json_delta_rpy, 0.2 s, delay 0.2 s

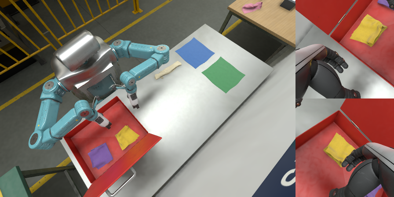R 407 -115 187, -38 1 -93, 92 11 -37, 56, tips 15 12 124, 21 82 125, 4 82 125. L 414 94 188, -37 1 -93, -92 16 37, 56, tips 15 -11 125, 21 -82 125, 4 -82 125. Base. Camera 769 -8 1039, -33 21 -92, 62 78 -4

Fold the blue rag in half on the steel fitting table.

{"base": {"forward": -4.3, "left": 52.0, "turn_left": 0.0}}
